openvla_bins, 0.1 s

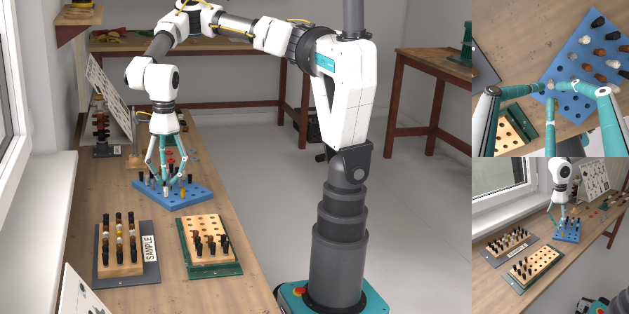R -198 64 1525, -2 93 37, 70 -25 67, 21, tips 0 -17 199, 15 8 200, -15 9 199. Base. Camera 700, 2 -93 -37

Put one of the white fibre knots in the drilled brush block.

128 128 128 128 128 128 31 128 128 128 128 128 128 128 128 128 128 128 128
